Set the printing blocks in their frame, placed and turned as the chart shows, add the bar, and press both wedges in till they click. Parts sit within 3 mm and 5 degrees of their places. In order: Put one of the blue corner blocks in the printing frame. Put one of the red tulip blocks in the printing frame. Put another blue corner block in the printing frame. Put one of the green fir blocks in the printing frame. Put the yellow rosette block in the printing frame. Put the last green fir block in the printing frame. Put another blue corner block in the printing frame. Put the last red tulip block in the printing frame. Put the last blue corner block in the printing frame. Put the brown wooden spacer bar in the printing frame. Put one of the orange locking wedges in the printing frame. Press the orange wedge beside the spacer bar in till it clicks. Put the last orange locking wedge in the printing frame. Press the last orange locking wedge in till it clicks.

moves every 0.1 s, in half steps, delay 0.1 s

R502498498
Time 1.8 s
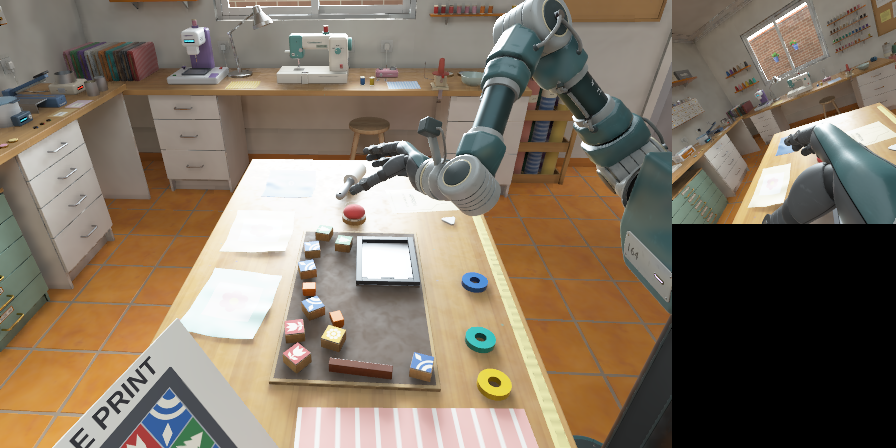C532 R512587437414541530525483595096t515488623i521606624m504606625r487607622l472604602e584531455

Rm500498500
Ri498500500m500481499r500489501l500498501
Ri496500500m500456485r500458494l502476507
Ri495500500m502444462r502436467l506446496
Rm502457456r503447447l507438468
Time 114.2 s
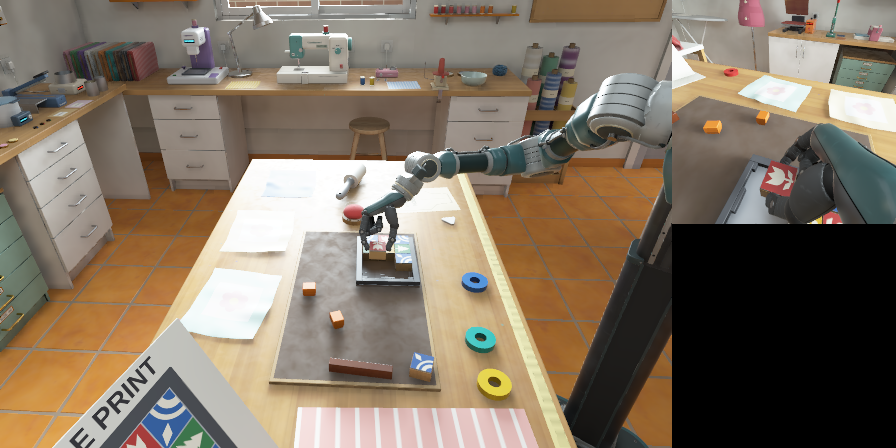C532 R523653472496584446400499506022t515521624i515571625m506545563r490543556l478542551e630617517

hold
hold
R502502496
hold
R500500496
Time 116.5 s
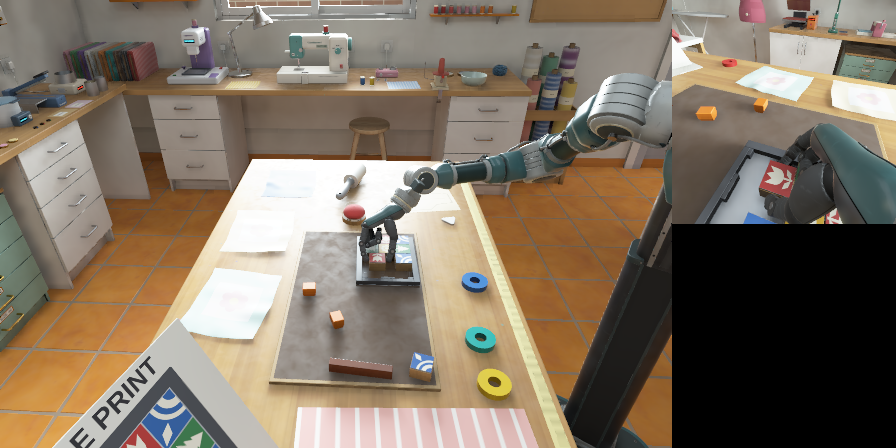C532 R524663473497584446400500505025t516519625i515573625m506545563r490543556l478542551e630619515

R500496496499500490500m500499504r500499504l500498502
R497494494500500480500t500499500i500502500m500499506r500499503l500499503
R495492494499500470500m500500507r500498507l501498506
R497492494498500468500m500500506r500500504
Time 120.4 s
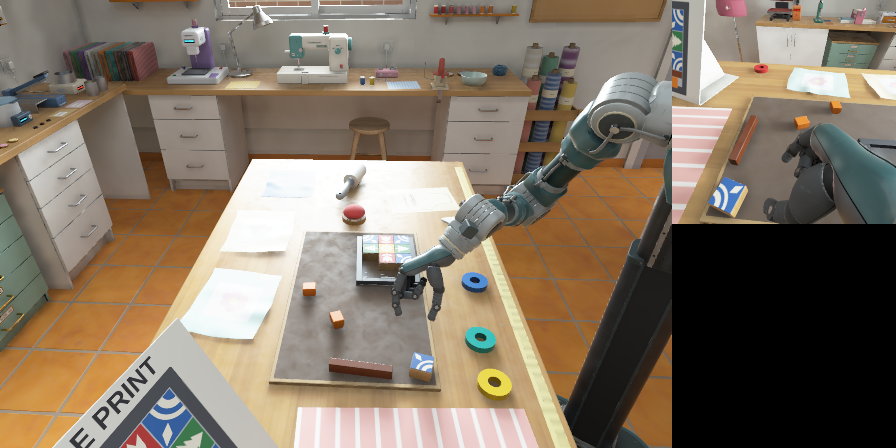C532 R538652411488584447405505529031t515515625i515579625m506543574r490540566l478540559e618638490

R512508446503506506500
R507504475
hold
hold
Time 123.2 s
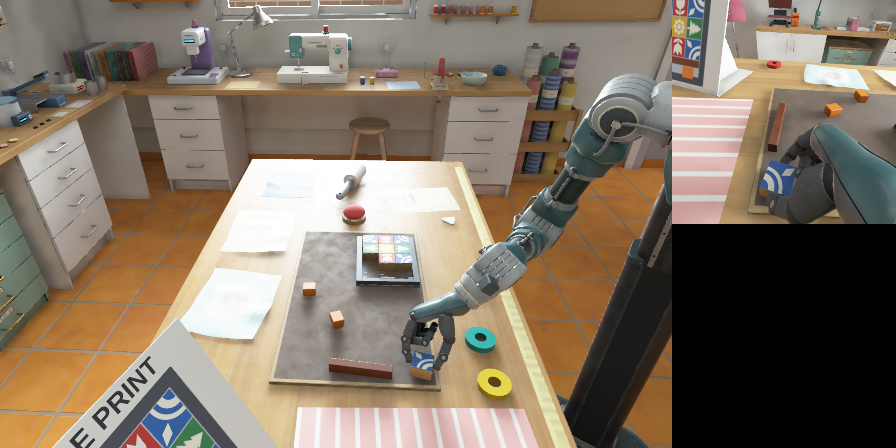C532 R539663394482584449406500533021t515522624i515572625m507543572r490540564l479540557e620644475

R500454514500508500500m500500497r500500497l500500498
R495456531500516500500m500500497l500500498
R491466549500526500500i501486497m500500497r500500497l500500498
R489474564500532500500m500500497r500500497l500501498e512500501
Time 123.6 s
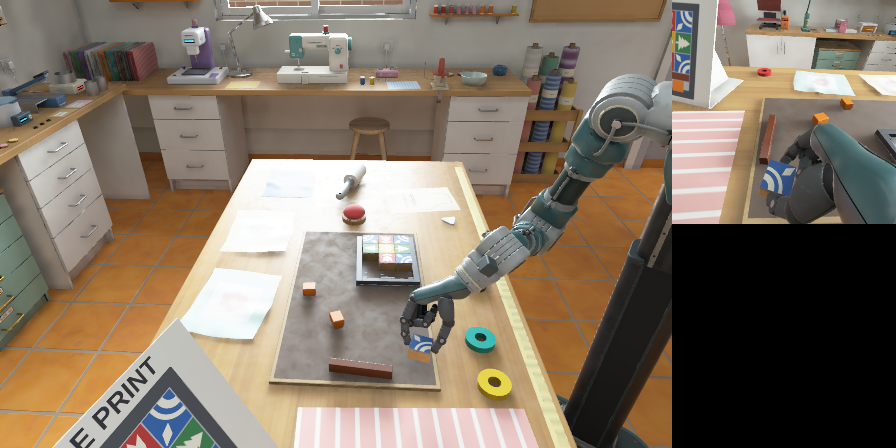C532 R538655399478584450409500541021t515522624i516572625m507543568r490540561l479540555e619645474

R486478570500536500500e512500501
R484484572500538500500m500500497r500501498l500501498e514502496
R486490572500538500500e515504492
R486496572500538500500e513504492
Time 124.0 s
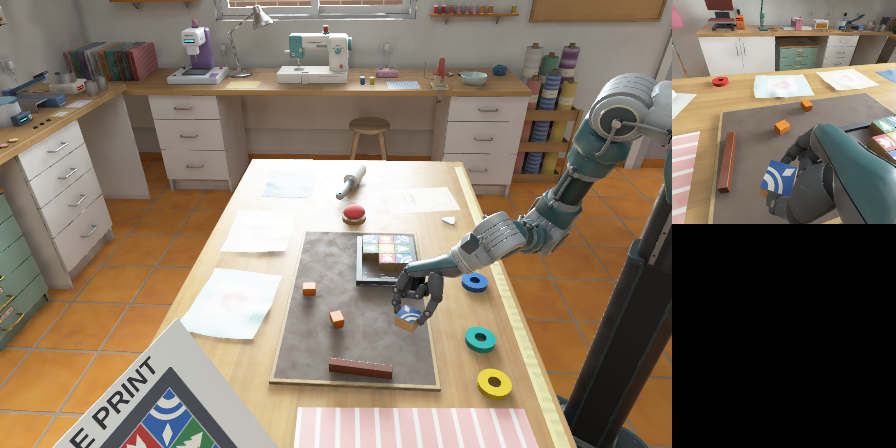C532 R534651414466584457422500563021t515522624i515572625m507543565r490541558l479541553e622645474

R484498572500538502500m500501499r499501499l500501499e506504495
R484500570500538500500e494500505
R484498570502538500500e492498501
R484498572502538500500m500501499r500501499l500500499e493500493
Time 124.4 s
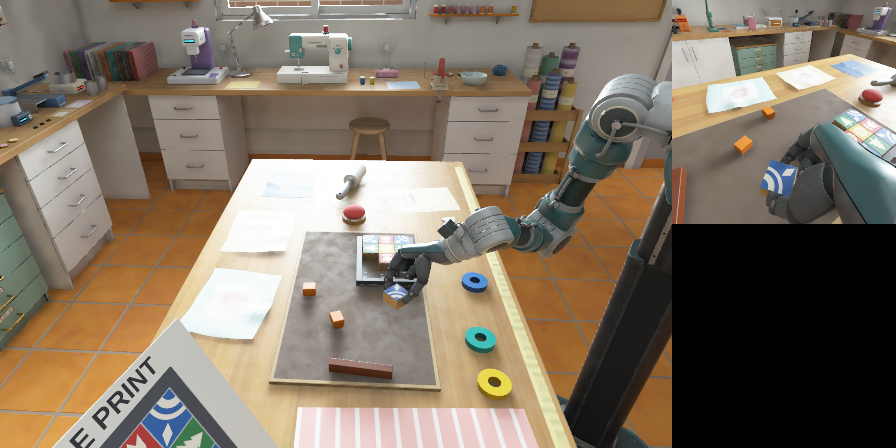C532 R530650429455584468442501582021t515522624i515572625m507544563r490541557l478542552e624646473

R484500570500538500500e495502489
R484500570500538500500e491502487
R484500570500538500500e486502485
R484504570502538500500e482502486
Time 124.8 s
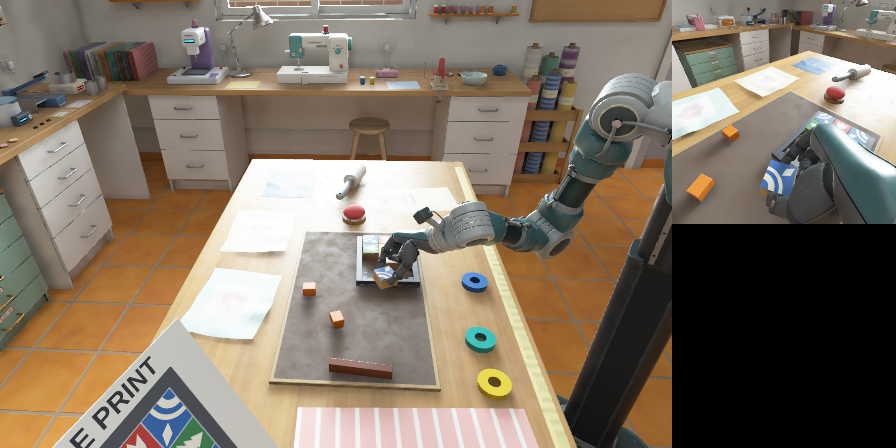C532 R526651445449584482467500594022t515522624i515572625m507545562r490542556l478542551e623646471

R482506570502538502500e481500488
R481508568500538502500e479500488
R483510566500536500500e477498488
R487508550500528500500
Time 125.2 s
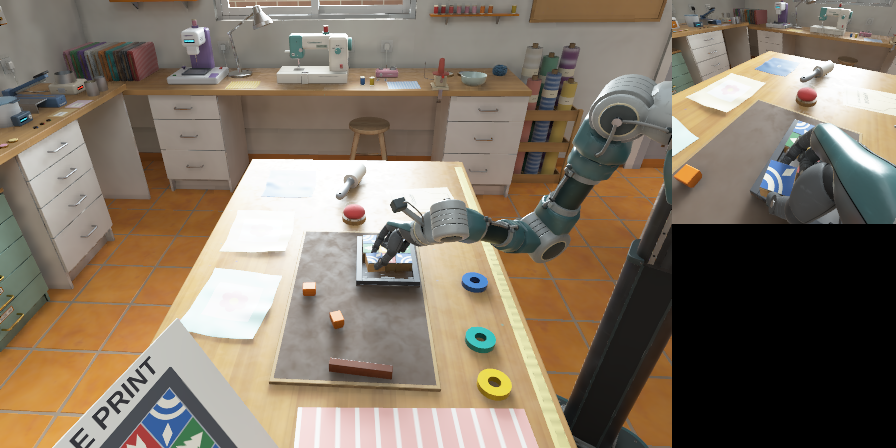C532 R521652460445584496494500600022t515522624i515572625m507545562r490542556l478542551e619646469

R494504533500518500500
R498500516500510500500
R501498506
hold
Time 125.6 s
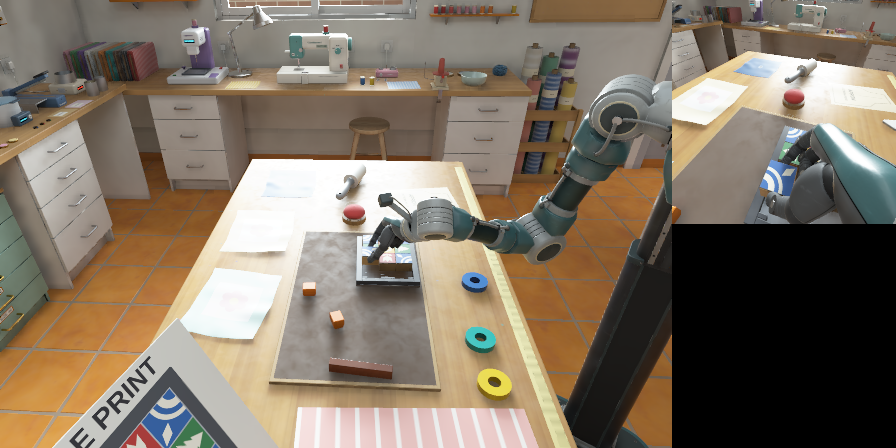C532 R520654467446584503506500600022t515522624i515572625m507545562r490542556l478542551e616646467

hold
R502506498
R502514498
R504520498
R508522499
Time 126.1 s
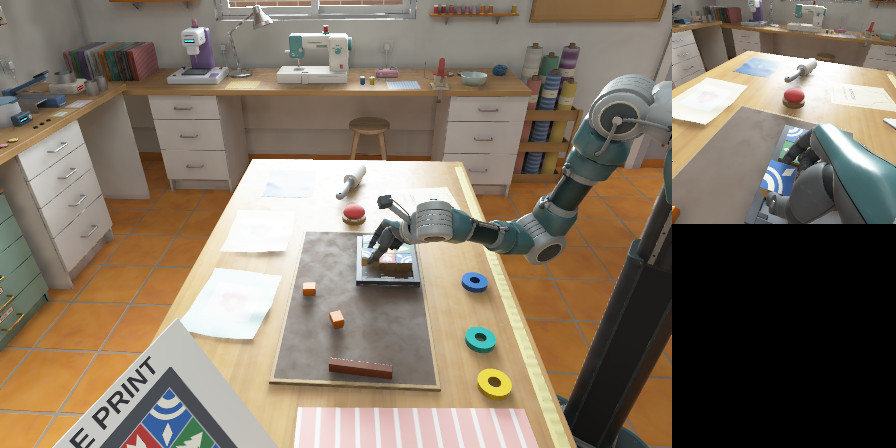C532 R519655466446584503506500600022t515522624i515572625m507545562r490542556l478542551e617646467

R510518499
R510510499
R506510499
R504516500t501510498i501489498r500501500
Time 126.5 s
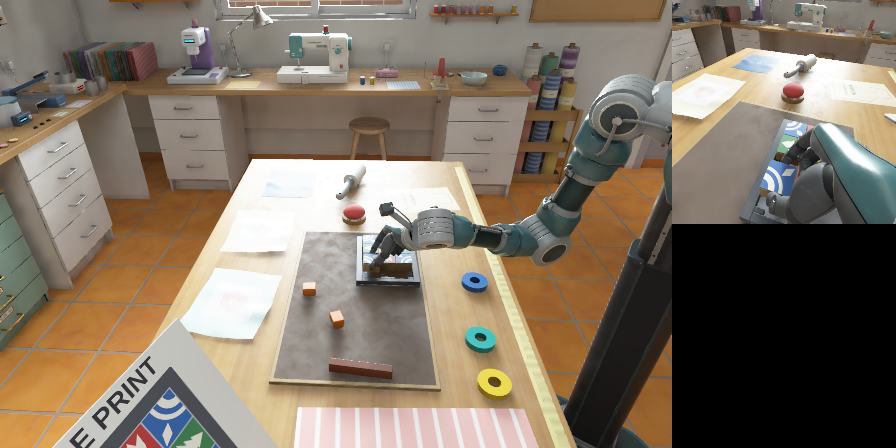C532 R521659466446584503506500600022t515522624i515572625m507545562r490542556l478542551e619646466

R502518500t500504500i500496500
R502514500t500499500i500501500r500499500
Ri500501500r500499500
R502502500t500498500i500502500
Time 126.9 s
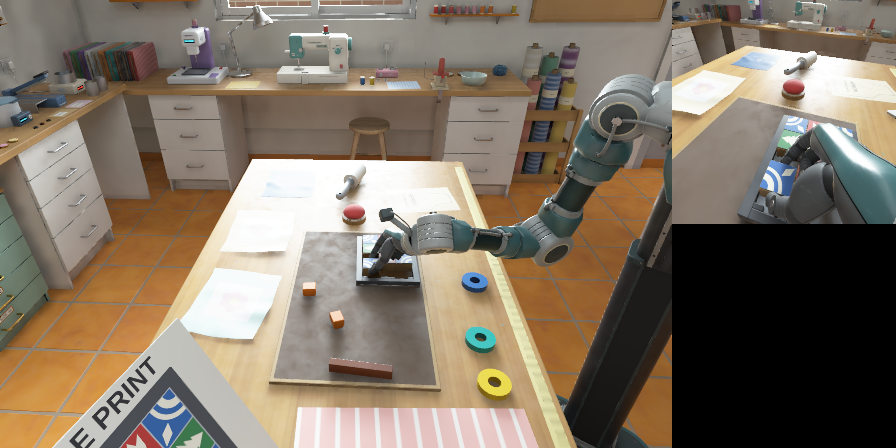C532 R521662466446584503506500600023t515521624i514572625m507545562r490543556l478542551e620646466

Rt500498500i500502500
R502498500502500500500t500497500i500503500
R502496498508500499500m500500501r500500501l500500501e493498509
R502494496514500500500t500498500i500502500m500499505r500500503l500499504
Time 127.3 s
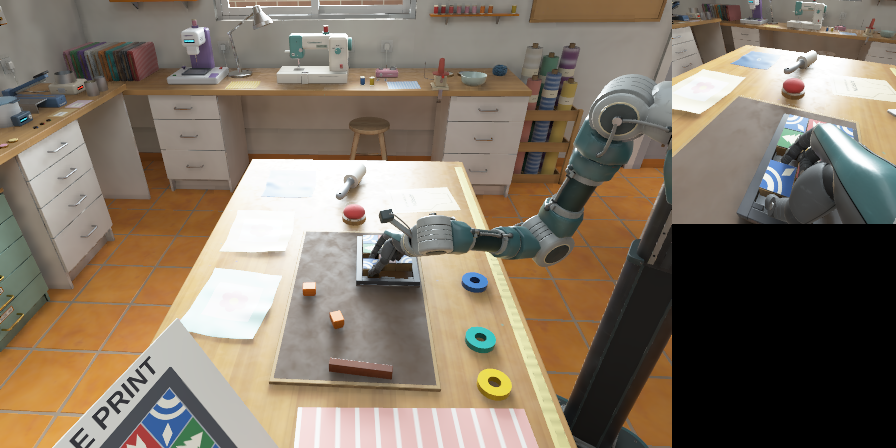C532 R521663466446584503506500600026t515519624i515575625m507545562r490542556l478542551e620646466

R502492496524500499500m500498507r500499504l501497504
R501490494532500498500m500498507r500499507l501499504
R502492496530500499500m500500506
R502494502524500499500m500500505r500499504l500500502
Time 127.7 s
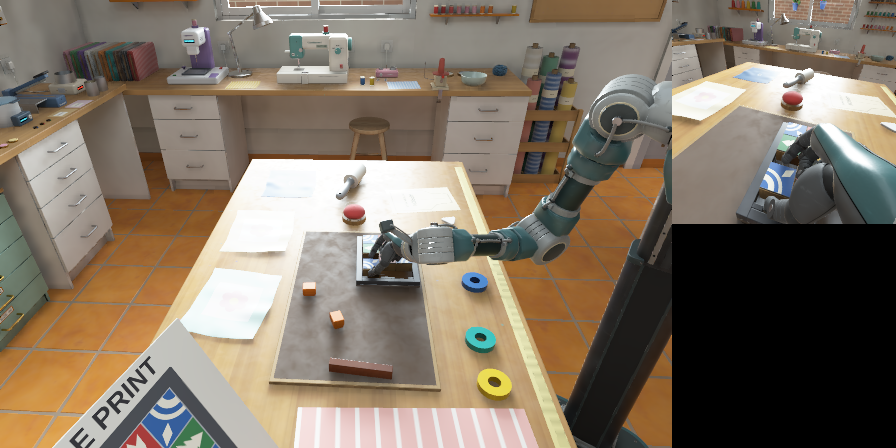C532 R521661466446583514505487599029t515517624i515577625m507543568r490541560l478540554e618646467

R502496514514500500500r500500502l500500502
R503498524r500500502
R505498528l500500502
R505498526500500500500
